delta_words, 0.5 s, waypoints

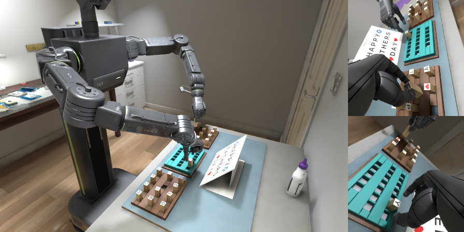R 70 502 644, 0 100 0, 55 0 84, 22, tips 13 15 104, 13 63 105, 6 36 61, -8 35 52, -18 34 48. L 116 476 905, 0 100 2, -10 -2 99, 4, tips 12 -29 104, 13 -52 104, 5 -38 53, -8 -36 47, -18 -35 43. Base. Camera 588, 0 45 89, 100 -1 0

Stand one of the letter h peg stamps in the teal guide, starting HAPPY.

R left 21 up 2 near 46 cw 27 open 1t500500500i500500500m499500502r500499503l501499502 L left 13 up 1 near 56 tipnear 1 ccw 56 close 4t502490496i502508498m500500500r500501500l500500500 B500500500
